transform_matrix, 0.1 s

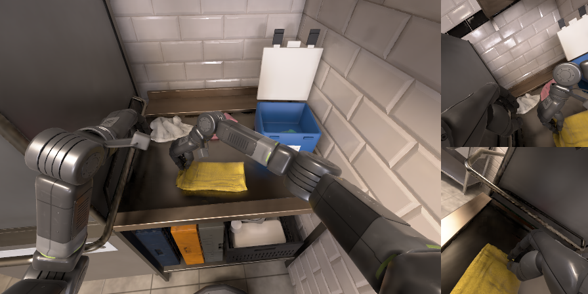R 523 86 923, 0 3 -100, 12 99 3, 0, tips 15 34 124, 22 50 125, 2 49 126, -13 47 121, -27 49 110. L 459 154 1132, 41 -18 -89, -91 -2 -42, 19, tips 15 -30 124, 21 -63 125, 4 -64 125, -12 -64 122, -28 -66 110. Base. Head -6 46. Camera 73 -7 1476, 69 -7 -72, -10 -100 0
right matrix: -0.992 0.122 0.005 0.523 0.122 0.992 0.034 0.086 0.000 0.034 -0.999 0.923; gripper: 0.000; thumb: 0.015 0.034 0.124; index: 0.022 0.050 0.125; middle: 0.002 0.049 0.126; ring: -0.013 0.047 0.121; little: -0.027 0.049 0.110
left matrix: -0.053 -0.908 0.415 0.459 -0.984 -0.023 -0.176 0.154 0.169 -0.417 -0.893 1.132; gripper: 0.019; thumb: 0.015 -0.030 0.124; index: 0.021 -0.063 0.125; middle: 0.004 -0.064 0.125; ring: -0.012 -0.064 0.122; little: -0.028 -0.066 0.110
base: 0.000 0.000 0.000
head: -0.098 0.798

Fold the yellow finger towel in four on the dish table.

right matrix: -0.993 0.122 0.004 0.523 0.122 0.992 0.044 0.082 0.001 0.045 -0.999 0.928; thumb: 0.020 0.073 0.105; index: 0.018 0.028 0.115; middle: 0.006 0.037 0.120; ring: -0.013 0.048 0.122; little: -0.028 0.049 0.110
left matrix: -0.053 -0.909 0.414 0.459 -0.984 -0.023 -0.176 0.154 0.169 -0.417 -0.893 1.132; gripper: 0.018; ring: -0.013 -0.064 0.122
head: -0.097 0.799
